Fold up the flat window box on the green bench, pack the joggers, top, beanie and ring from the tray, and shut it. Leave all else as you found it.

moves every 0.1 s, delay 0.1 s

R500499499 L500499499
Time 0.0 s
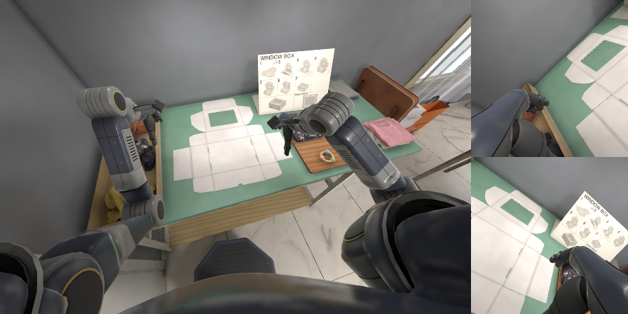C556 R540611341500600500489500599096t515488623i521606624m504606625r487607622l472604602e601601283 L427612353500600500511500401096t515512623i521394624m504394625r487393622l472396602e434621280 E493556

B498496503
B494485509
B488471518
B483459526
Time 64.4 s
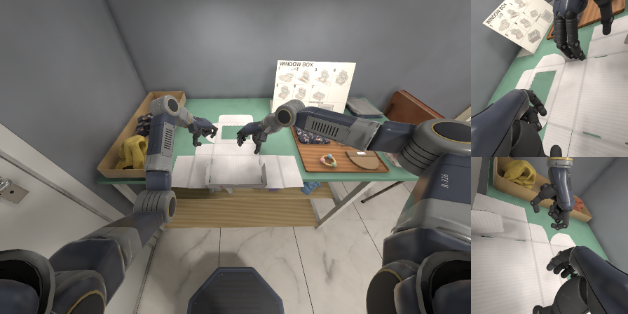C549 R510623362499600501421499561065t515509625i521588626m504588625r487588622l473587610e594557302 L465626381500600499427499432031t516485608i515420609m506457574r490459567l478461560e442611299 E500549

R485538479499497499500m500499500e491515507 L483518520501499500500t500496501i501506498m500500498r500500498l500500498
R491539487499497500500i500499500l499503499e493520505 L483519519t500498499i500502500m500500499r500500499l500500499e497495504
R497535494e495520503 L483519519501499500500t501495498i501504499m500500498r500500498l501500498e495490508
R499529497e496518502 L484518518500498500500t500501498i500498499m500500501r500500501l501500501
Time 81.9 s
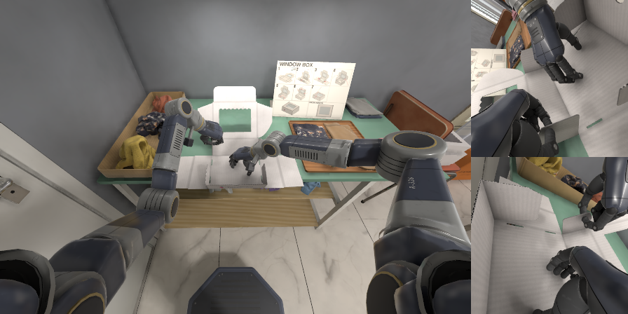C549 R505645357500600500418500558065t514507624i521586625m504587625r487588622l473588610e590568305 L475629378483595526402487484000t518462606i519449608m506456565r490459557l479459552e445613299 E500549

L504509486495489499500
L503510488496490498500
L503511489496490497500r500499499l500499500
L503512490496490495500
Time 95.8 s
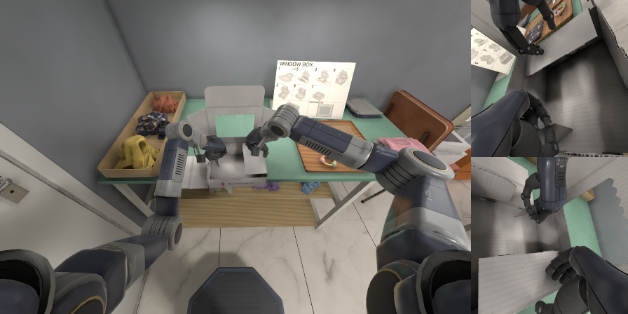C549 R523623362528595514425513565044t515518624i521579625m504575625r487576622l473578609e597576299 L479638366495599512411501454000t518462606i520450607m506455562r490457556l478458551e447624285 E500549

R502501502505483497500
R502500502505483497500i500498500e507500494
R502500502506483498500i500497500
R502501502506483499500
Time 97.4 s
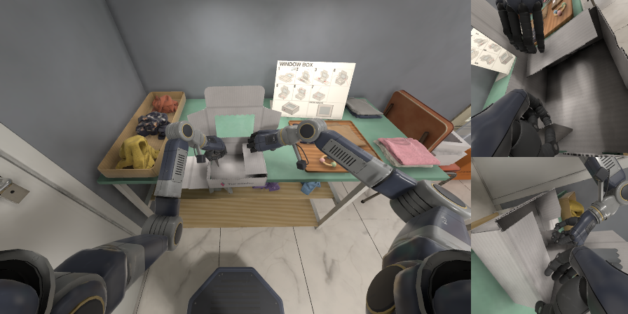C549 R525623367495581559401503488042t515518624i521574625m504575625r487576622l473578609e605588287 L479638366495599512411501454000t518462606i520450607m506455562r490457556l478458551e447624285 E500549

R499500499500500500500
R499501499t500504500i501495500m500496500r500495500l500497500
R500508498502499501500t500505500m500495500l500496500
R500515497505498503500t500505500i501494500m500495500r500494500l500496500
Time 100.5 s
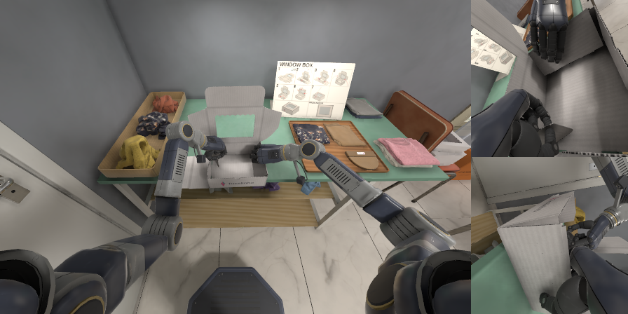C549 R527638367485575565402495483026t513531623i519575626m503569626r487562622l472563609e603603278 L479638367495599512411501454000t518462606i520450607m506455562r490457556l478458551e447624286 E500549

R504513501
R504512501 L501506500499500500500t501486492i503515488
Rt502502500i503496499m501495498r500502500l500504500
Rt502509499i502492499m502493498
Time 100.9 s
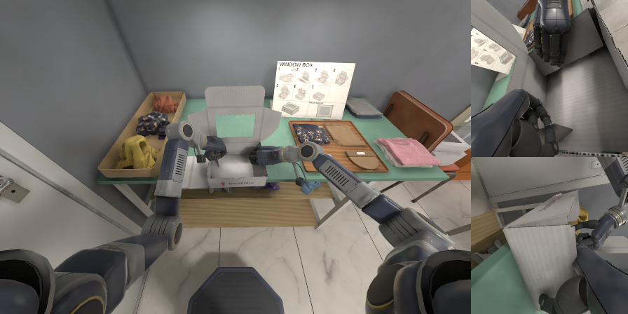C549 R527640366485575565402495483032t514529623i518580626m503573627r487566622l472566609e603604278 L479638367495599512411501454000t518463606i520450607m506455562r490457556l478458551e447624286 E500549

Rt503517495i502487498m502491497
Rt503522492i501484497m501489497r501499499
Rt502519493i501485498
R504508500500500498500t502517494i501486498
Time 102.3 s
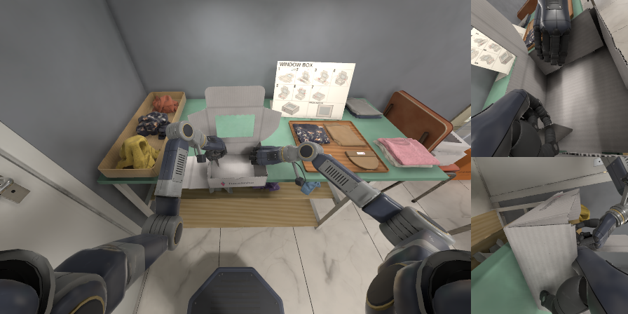C549 R527641367487576564401497484026t515534623i520577625m503572625r487566621l472569609e603602278 L479638367495599512411501454000t518463606i520450607m506455562r490457556l478458551e447624286 E500549

R498499500500498501500t500498500i500502500m500502500r500502500l500503500
R498495500t500498500i500502500m500503500r500504500l500504500
R498491500t500496500i501503500m500504500r500506500l500506500
R498487499501501498500t500489500i501503500m501503499r500507500l500506500
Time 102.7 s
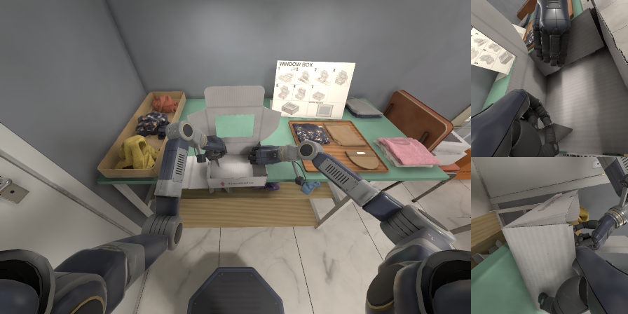C549 R526639366486576564402496483034t515530624i519582625m503575626r487569621l472573609e603601278 L479638366495599512411501454000t518463606i520450607m506455562r490457556l478458551e447624285 E500549

R497485499501502497500t500487501i502503501m501500500
R497484499t500492501r500503500
R497483500i501500500
R499485500
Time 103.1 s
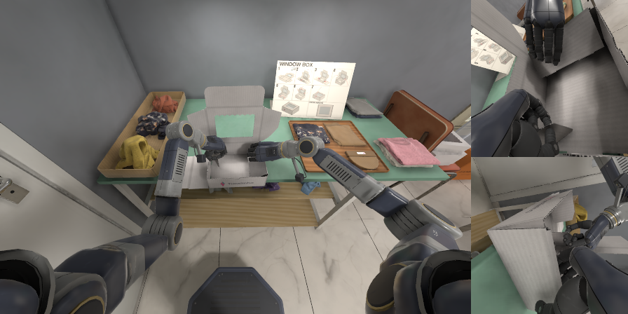C549 R525633366489576565401499485049t515518624i521586626m504576626r487575621l472578609e604597281 L479638366495599512411501454000t518463606i520450607m506455562r490457556l478458551e447624285 E500549

R499488499i500499500e503491504
R499493499i500498500
hold
hold
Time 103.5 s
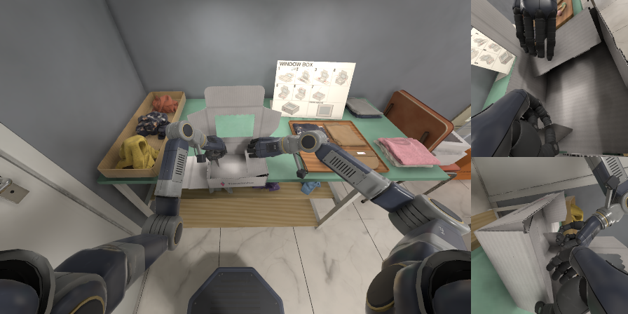C549 R525628366489575565401499484048t515518625i521585625m504576626r487576621l472578609e605595281 L479638366495599512411501454000t518463606i520450607m506455562r490457556l478458551e447624285 E500549

R500500500
R500501500t500504500i500495500m500495500r500496500l500496500
R500507500t500505500m500494500
R500514501t500505500i500495500m500494500r500496500l500496500
R501517501500499501500t500504500i500495500m500494500r500496500l500495500
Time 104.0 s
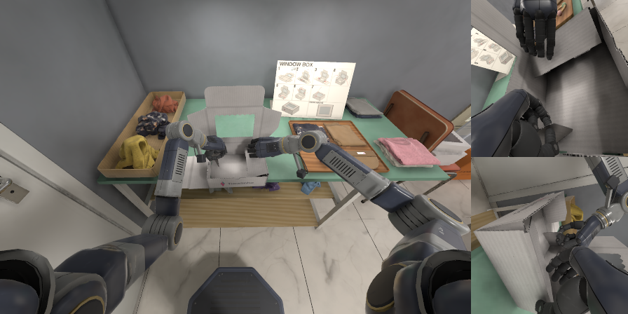C549 R525630366489576565401498485040t515522625i521581625m504571626r487572621l472574609e605597281 L479638366495599512411501454000t518463606i520450607m506455562r490457556l478458551e447624285 E500549

R501516500t500504500i500501500m500494500r500496500l500495500
R502515499500499501500t500504500m500494500r500496500l500495500
R501514499500499501500t500505500m501500500r500496500l500495500
R501509500500499501500t500505500r500496500l500494500
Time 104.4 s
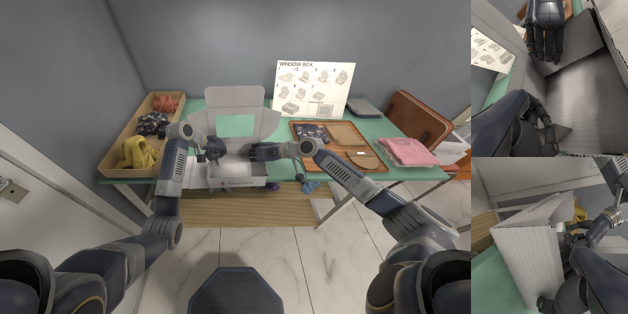C549 R525637366486575564402497483032t515526625i521581625m503565626r487567621l472568609e603602279 L479638366495599512411501454000t518463606i520450607m506455562r490457556l478458551e447624285 E500549

R501503500t500505500r500496500l500494500
R501500500t501512497i500493500m500493498r500502500l501504500
R501500500t503525490i499485498m500488496
Rt504529487i499483497m500487495
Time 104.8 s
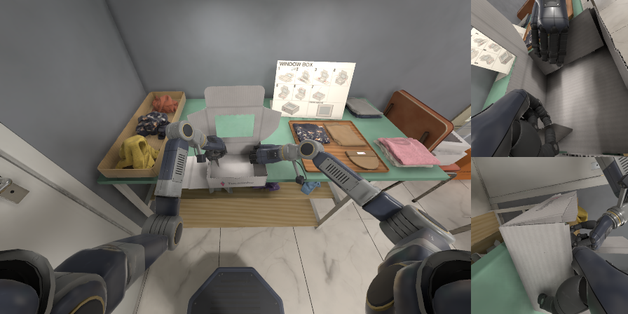C549 R526639367485575564402496482024t515532624i521577625m504565626r487565621l472566610e603602278 L479638366495599512411501454000t518463606i520450607m506455562r490457556l478458551e447624285 E500549

R499500499t503521491i500491498m500492497
R498499498500499501500t502519491i500496499m500492497
Rt502522489i500496499m501491496
R498499499t502523488i500495499
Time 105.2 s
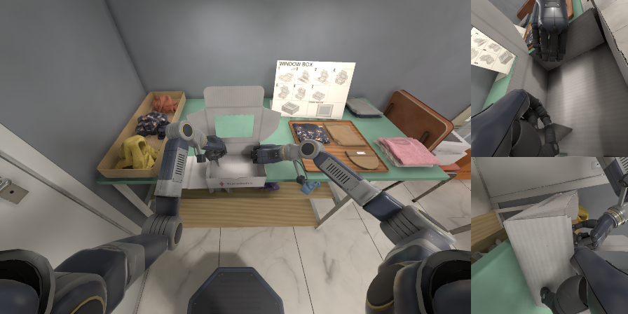C549 R527639367485575564402496482008t516539621i521564623m504560624r487567621l473569609e603602278 L479638366495599512411501454000t518463606i520450607m506455562r490457556l478458551e447624285 E500549

R498499499t503527487i500492498m501487496r500498500l500497500
R498499498500499501500m500487496r500495500l500495500
Rt503527487i500494498r500495500l500494500
R497500498t503527487i500494499m500487495r500495500l500495500
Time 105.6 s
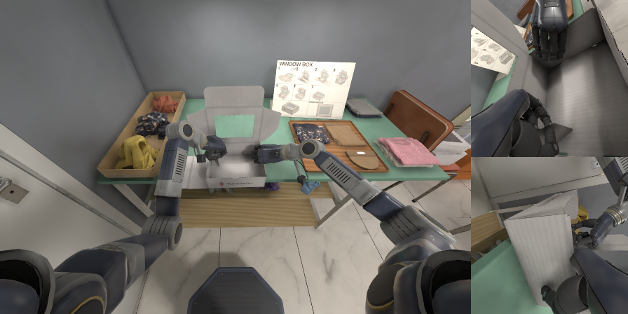C549 R528639367485576563402495483001t516542621i521559622m504557624r487564621l473565609e603602278 L479638366495599512411501454000t518463606i520450607m506455562r490457556l478458551e447624285 E500549

R498500498501498501500t503528486i500494498r500496500
Ri499493498m501486494l500497500
R497500499t504529485i499492497m501484493r500497500l500497500
R497500499
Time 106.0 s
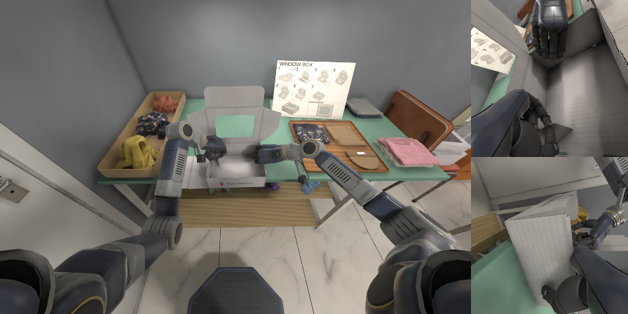C549 R528639367485576563402495482000t516543622i520559623m505557625r487559621l473561610e603602278 L479638366495599512411501454000t518463606i520450607m506455562r490457556l478458551e447624285 E500549

hold
Lt501489495i503512491
L499504499t500496498i501504497
L499503499t500501500i500499500
L499501499t500502500i500498500
L499498499t500504500i499496501
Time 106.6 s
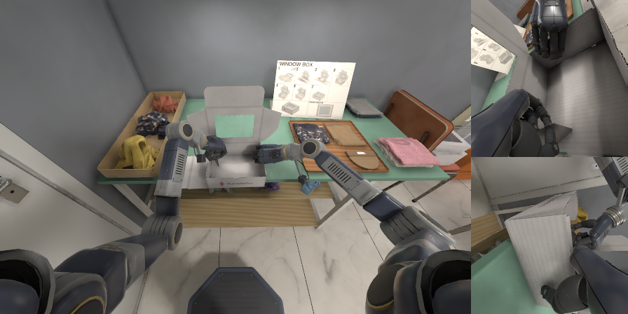C549 R528639367484576563402495481000t516543622i520559623m506556626r487557621l473559609e603603278 L479638366495599511411501454000t518464606i520449607m506455562r490457556l478458551e447624285 E500549

Rm499483491 L499490500t500505501i499496500
Rr501495498 L499480499t499511501i498486500m500501505r500500503l501502503
L498473494501497498500t498517502i497479500m500501506r500501504l500501503
L496472489501493496500t498514503i498481500m500500506r500502507l500501504
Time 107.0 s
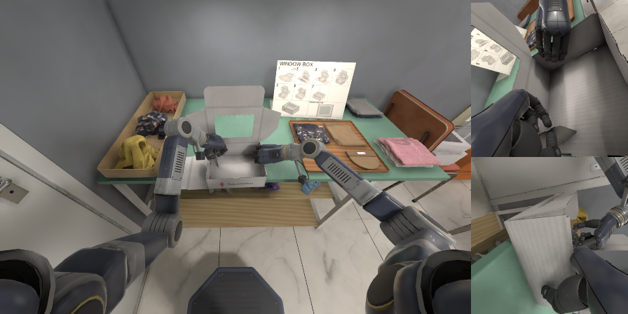C549 R527639366484576563402495481000t515543622i520559623m502556626r488557621l473559609e603603277 L479632365495599511411501453011t517473607i518438607m506456566r490458558l478459553e447623287 E500549

L494479483502490494500t499509501i499489500m500500506r500501504l500501502
L492487479503487493500t500502498m500500505r500499503l500500502
L492490476503486492500r500500502l501502503
L492490476502486492500m500500502r500500502
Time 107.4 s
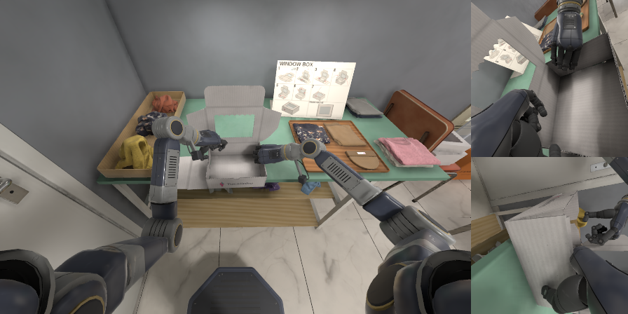C549 R527639366484576563402495481000t515543622i520559623m502556626r488556621l473559609e603602278 L476624358502599515421511440029t516484607i516423608m506457573r490458563l478460556e447628279 E500549

L492491477502486492500l501501503
Rt504528485m503484491 L493491477502486492500r500501501
L493491478502487493500r500501501
L493492481502488494500
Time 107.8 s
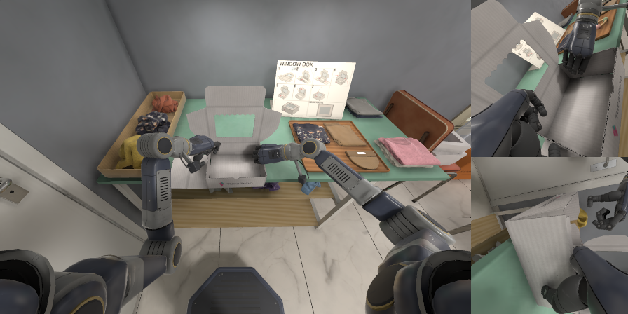C549 R527639366484576563402495481000t515543622i520559623m503556626r488556621l473559609e603602278 L474620348511597520438522425029t516484607i516423608m506457574r490459565l479461559e447633269 E500549

L495494485502491495500
L497496489501494496500
L498498494500497498500
hold
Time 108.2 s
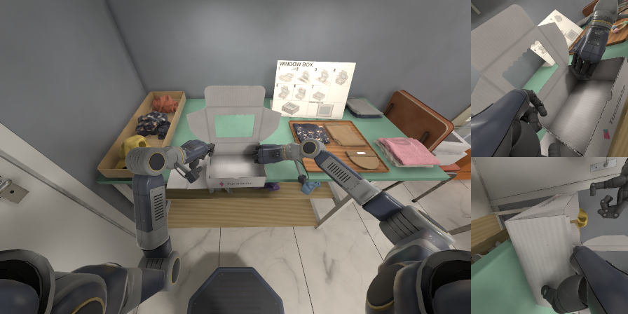C549 R527639366484576563402495481000t515543622i520559623m504556626r488556621l473559609e603603278 L472617343515596524449528418029t516484607i516423608m506457574r490460566l479461560e447635263 E500549

Rt503527486m501483491 L500500499500500500500
L500500499
hold
Lt500502504i499497506m500500504r500500501
Lt503509512i500488514m499497521r500501514l500501504
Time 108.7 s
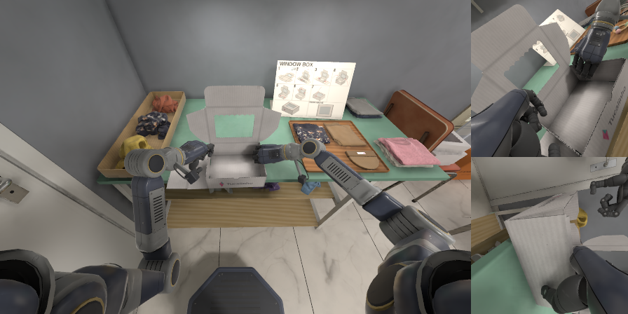C549 R527639366484576563402495481000t516543622i520559623m506556626r488556621l473559609e603603278 L472617343515596523449528418029t516484607i516423608m506457574r490460566l479461560e447635263 E500549

Lt500518516i502478515m498475542r498489539l500499526
Lt498522511i504477508m498451542r497456552l497476546
Lt499517504i505487502m499444525r497440538l493440537
Lt499510500m500468509r500450514l493441514
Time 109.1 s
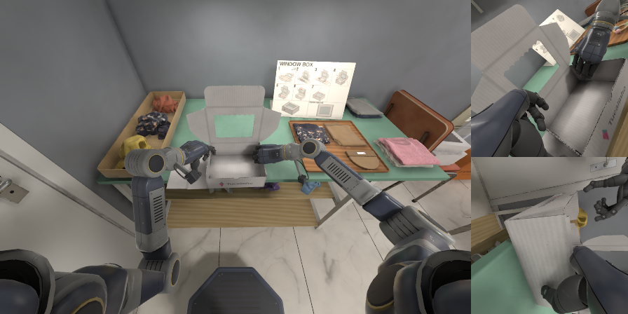C549 R527639366484576563402495481000t516543622i520559623m506556626r488556621l473559609e603603278 L472617343515596523449528418082t516505624i519396624m504421623r487433618l478449601e447635263 E500549

Li502499500m500483500r501475500l497466497
Rt503527487m499482490 Lr500489498l500488495
Ll500494497
Rt502523489i501494497m499486492 L500500498501499500500t499495501i500510501m500506500r500504499l500503501
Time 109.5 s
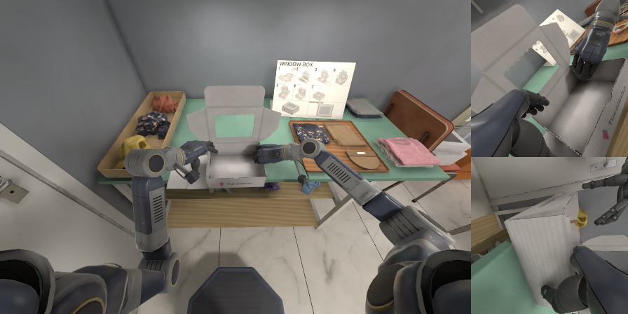C549 R527639366484576563402495481000t516542623i520559623m505556626r488556621l473559609e603603278 L472617343515596523449528418096t516512623i521394624m504395625r488394622l473399604e447635263 E500549

R500501499501501500500t501518492i501496498m500487493r500497499 L503500497503496499500t499486501i500516501m500513500r500511500l500506503
R499501499501502499500t501515494i500498499m501488494r500498499 L507500494505492498500t500486501m500513500r500512500l500506503
R499502499t501512496i500499500m501487494 L511500492507488498500t500495500i500505500m500505500r500505500l500506503
R499502499501501499500t501511496i500499500m500486493 L513500490508485497500t500500499r500505500
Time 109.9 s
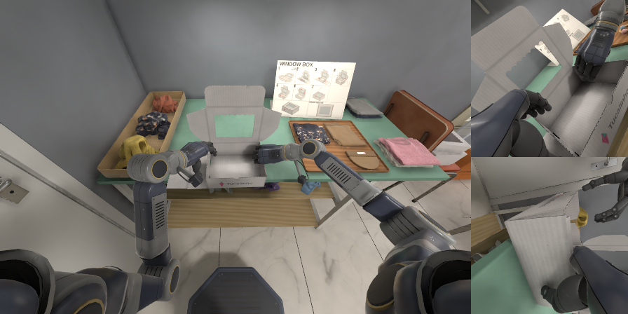C549 R527639366485576564402496482001t515542623i521559623m505557626r488557621l473559609e603602278 L474617342514594530457533416075t515498625i521409625m504407625r487406622l472404606e447636255 E500549

R500503499501501498500t501511496i500501500m500487493e502496501 L515500490509484496500t500495500i500503500m500502500
R500503500501502498500t501511496m501488494r500498499 L514503491510484496500t500499500i500501500m500501500
Rt501510496 L513508492512486497500t500499500i500499500m500502500
R499504500501502499500i500501500r500499500 L511514495513489497500
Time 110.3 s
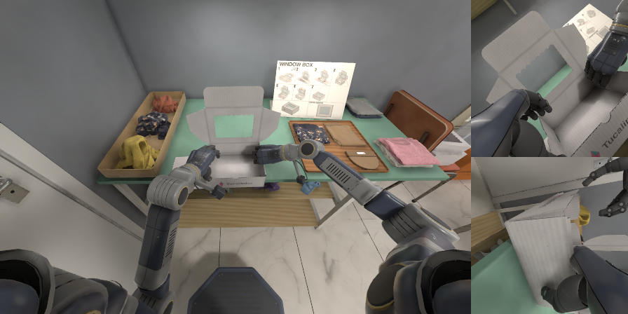C549 R527639367488576564401498484002t515541623i521560623m503556626r487556621l473559609e604601279 L480618339510588545480547414072t515497624i521411625m504408625r487409622l472408608e444637238 E500549

R500504500501502498500i500501501 L508520500513492497500
R500505500t502510497i500501501 L505521505511496498500
R500507500 L502512509506499499500
R500510500 L500502511
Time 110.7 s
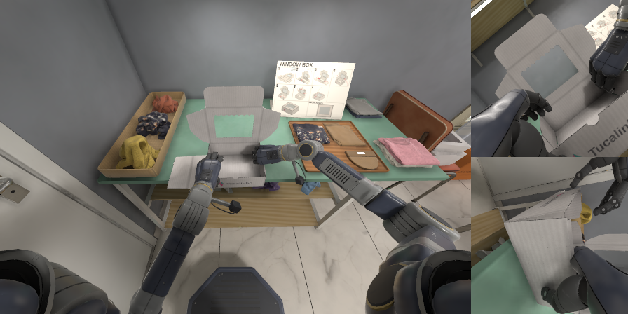C549 R527640367490576565401499485003t514541623i521562624m503556625r487556621l473559609e604600279 L483626340508579560489561421072t515497624i521410625m504409625r487409622l472408608e439636229 E500549

R500512500 L499498508
R500514500t503515494m501494498
R500516500 Lt500496501
R501517500
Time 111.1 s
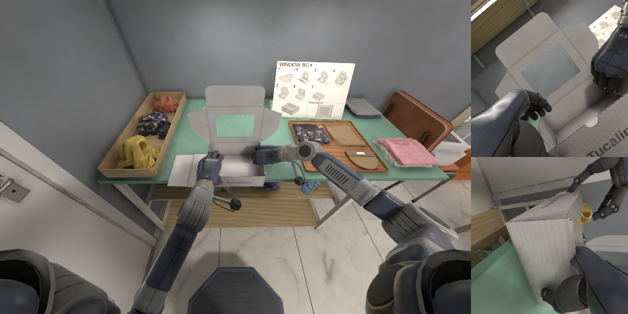C549 R527640367490576564401499486004t513540624i521562624m503555625r488556621l473559609e603601280 L483625343508579561490561422074t515498624i521410625m504409625r487409622l472408608e440636231 E500549

R500517500
Lt500498500
R499515500
R499514500
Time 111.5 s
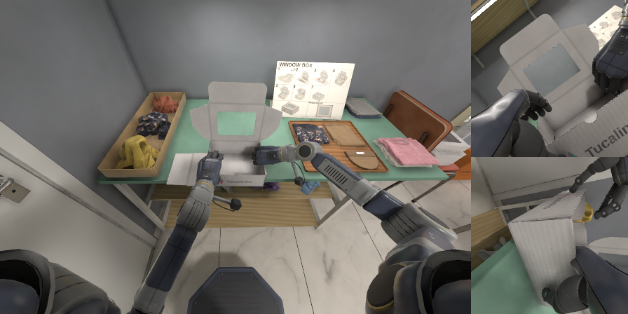C549 R528641367491577564401499487004t512540623i521562624m503556626r488556621l473559609e603601280 L483625343508579561490562422072t515496624i521410625m504409625r487409622l472408608e440636231 E500549

R499511500
R499508500
R499505500
R499503500r500499500
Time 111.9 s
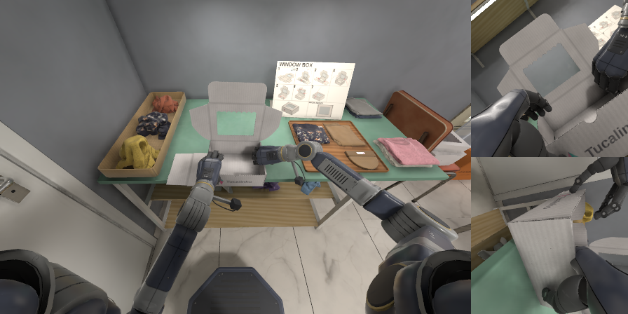C549 R527641367491577564401500486004t513540623i521562624m503556626r488556621l473559609e603601280 L483625343508579561490561422072t515497624i521410625m504409625r487409622l472408608e440636231 E500549

R499503500
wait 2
Rt502510497m501495498
Rt500502499m500499499
Rt500499500i500501500m500501500r500501500l500501500
Rt500498500i500503500m500503500r500503500l500503500
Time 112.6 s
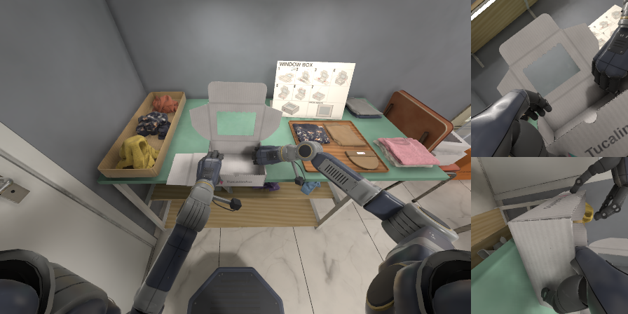C549 R527641367491576564401500486005t513539624i521562624m504556626r487555621l473559609e603601279 L483625342508579561490561422072t515497624i521410625m504409625r487409622l472408608e440636231 E500549

Rt500497500i500504500m500504500r500505500l500504500
Rt500494500i500506501m500507500r500508500l500507500
Rt501485500i500512501m500513499r500510500l500509500
Rt502488500i500509501r500510500l500509500
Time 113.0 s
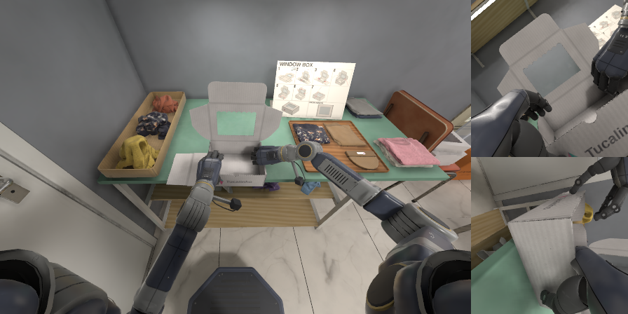C549 R527641367490576564401499486017t513533624i521568624m504563626r487562621l473565610e603601279 L483625342508579561490561422072t515497624i521410625m504409625r487409622l472408608e440636230 E500549

Ri500504501m500506500l500506500
Ri500498500r500504501
Ri500496500
Rr500501500
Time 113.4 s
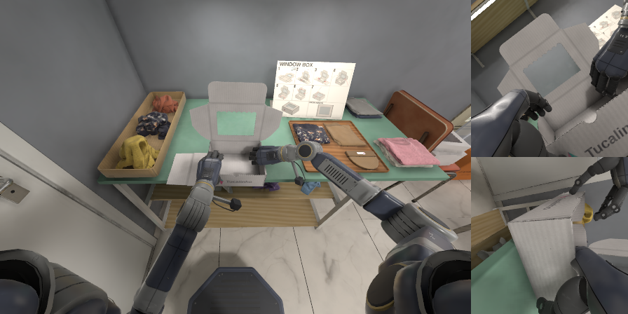C549 R527641367490576564401499486034t515523624i521573625m504571626r487571622l473573610e603601279 L483625342508579561490561422072t515497624i521410625m504409625r487409622l472408608e440636230 E500549

Rt500500501
hold
R500499500
R500489500
R500476500e506487504 Lt500499500
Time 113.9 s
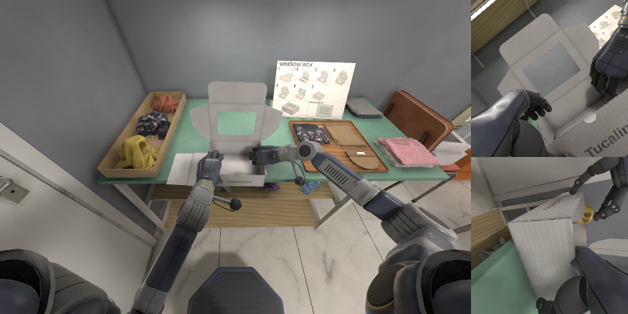C549 R527640366490576564401500485033t515523625i521571625m504571626r487572621l473573610e604600279 L483625342508579561490561422072t515496624i521410625m504409625r487409622l472408608e440636230 E500549

R501465499e508481506 Lt500501500
R499463498499501500500e507479508 L498500496500501500500
R494469497494505500500 L495503489500503500500
R490477496490508500500 L487505484500504500500
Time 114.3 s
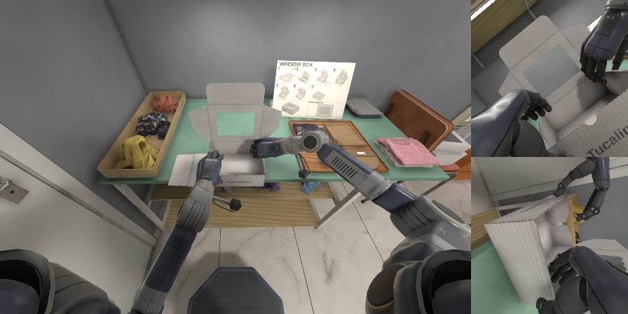C549 R527627366491577563401499487033t515523625i521571625m504571626r487572621l473573610e606591283 L483626341509579561489561422072t515496624i521410625m504409625r487409622l472408608e439636227 E500549

R488485495487509500500 L474506486
R487490494485510501500 L463506491
R487493494484511501500 L456507493
R487493494485511500500 L454508494
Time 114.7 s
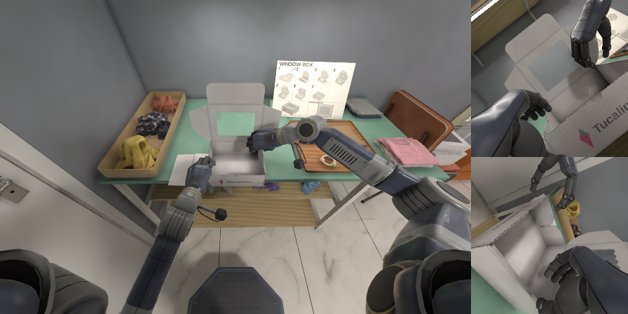C549 R522621364499589547400497502033t515523625i521571625m504571626r487572621l473573610e604583290 L471628336511579560486561422072t515496624i521410625m504409625r487409622l472408608e436632215 E500549

R487493494485510500500e490481517 L454511495
R487495494485510501500 L455514497
R486502495485511501500 L455516499e469488492
R484511495485511502500 L459518501e464487496
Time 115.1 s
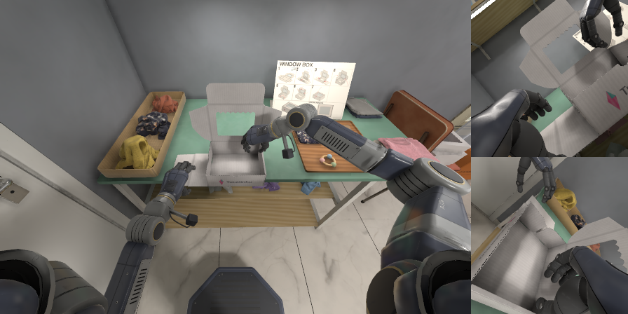C549 R517619361503597525402499518033t515523625i521571625m504571626r487572621l473573610e599577297 L451634335511579560486561422072t515496624i521410625m504409625r487409622l472408608e427627209 E500549

R482523495485510503500 L469523505e469490501
R483532495486509504500 L480526508e478494505
R487536496490507503500 L490523507e486497507
R493537497495504502500 L496517505e493500506
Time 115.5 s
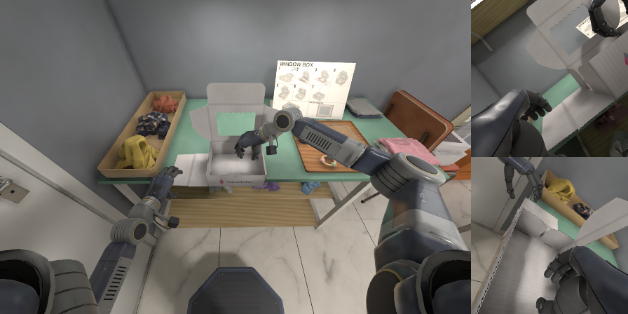C549 R510630358501600503405500532033t515523625i521571625m504571626r487572621l473573610e593583300 L440644338511579560486561422072t515496624i521410625m504409625r487409622l472408608e416624211 E500549

R497533498 L499509502e498501504
R500527499500500500500 L500502500e501501502
R501521499 Le502501501
R500514499
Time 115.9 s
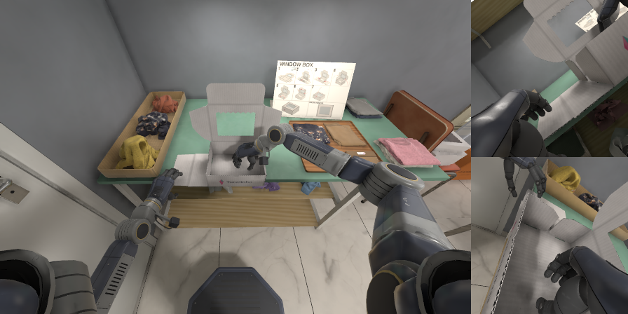C549 R508644358500600500406500534033t515523625i521571625m504571626r487572621l473573610e591589299 L439647339511579560486561422072t515496624i521410625m504409625r487409622l472408608e415624211 E500549

hold
R501507499
Rm501500500
hold
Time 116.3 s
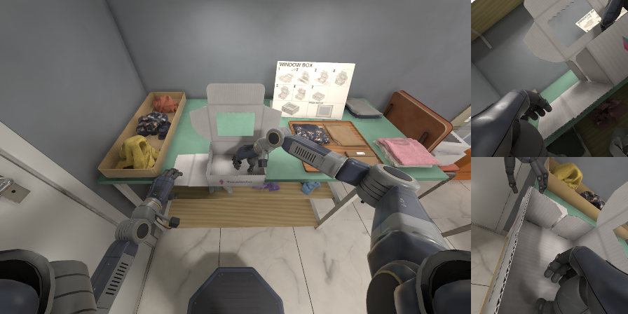C549 R508645358500600500406500535034t515522625i521571625m504571625r487572621l473573610e590589300 L439647339511579561486561422072t515496624i521410625m504409625r487409622l472408608e415624212 E500549

L501500503
L500499512500501500500
L500498521
L500494524
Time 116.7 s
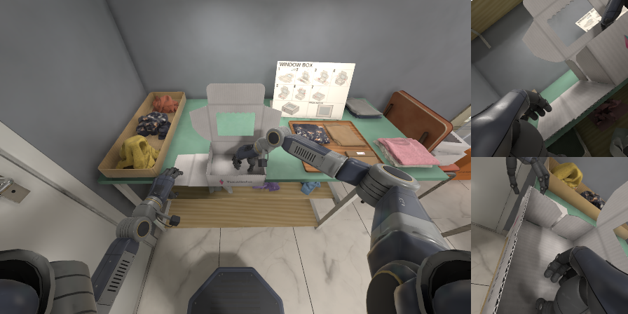C549 R508645359500600500406500535034t515522625i521571625m504571625r487572621l473573610e590589300 L439647343511579560486561422072t515496624i521410625m504409625r487409622l472408608e415626217 E500549

Ri500500501 L500488520e513513520
Rt500502499 L501475511e515511514
Rm499501500 L501464504e516510510
L502460501e519510512
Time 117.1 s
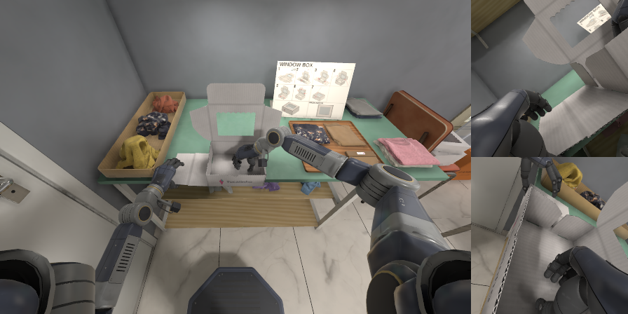C549 R508645358500600500406500535034t515522624i521570625m504571625r487572621l473573610e590589300 L439640350511579560486561422074t515498624i521410625m504409625r487409622l472408608e421631224 E500549

L504461502501499500500
Rt499501500 L509462503501498500500t499497500
L511465503
L511474502500498500500
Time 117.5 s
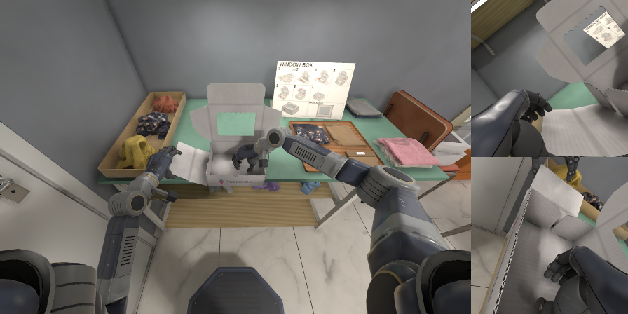C549 R508645359499600500406499535033t515523624i521570625m504571625r487572621l473573610e591590300 L442623351510578561487562423073t515498624i521410625m504409625r487409622l472408608e435636233 E500549

L512486499499498500500e547505519
Rt499501501 L510487500500498500500e546502519
Ri501502500 L510483502e538499520
L516479503500498501500e535496520
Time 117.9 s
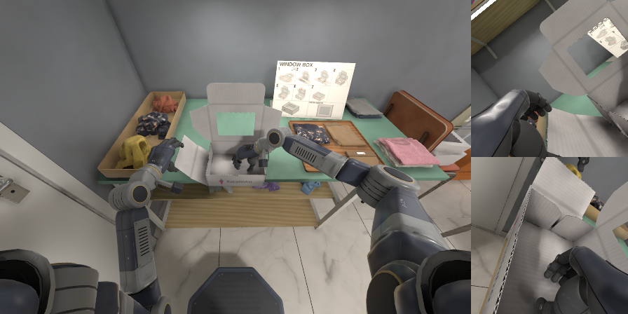C549 R508645358499600500406499535033t515523624i521570626m504571625r487572621l473573610e590589300 L446615351509579561489562422072t514496624i521410625m504409625r487409622l472408608e453637241 E500549

L524477503500496500500e538493520
L528479502500496500500e534493515
R501507498 L528484502500497500500t501499501e527493509
Rt499499500 L527488502e522493504
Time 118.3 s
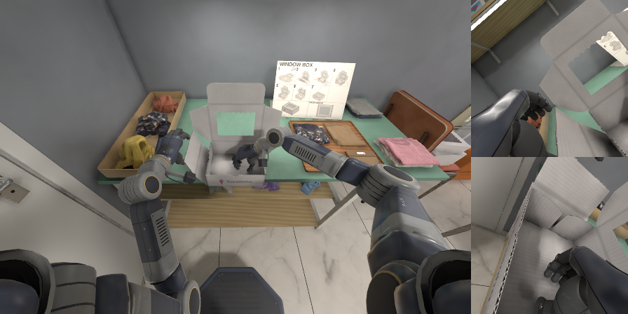C549 R508645358500600500406500535032t515524624i522571625m504571625r487572621l473573610e590589300 L456606352506579561493562422072t514496624i521410625m504409625r487409622l472408608e467634247 E500549

L526491501500499500500
L524493501500498500500
Rt499499500i499500500m501500500 L522493502
L515495501t501500500
